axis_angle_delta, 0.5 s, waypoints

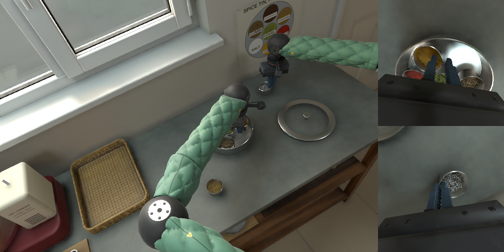R 1033 -149 857, 3 10 -99, 27 96 10, 4. L 899 95 859, 8 -6 -99, -78 62 -10, 20. Camera 304 422 1744, 63 -13 -77, -42 -89 -19

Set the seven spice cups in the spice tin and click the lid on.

right position: -0.4 0.6 3.5; rotation: 0.00 0.04 1.00 0.7; gripper: 0.0
left position: -0.4 0.5 3.7; rotation: 0.71 0.48 -0.51 0.5
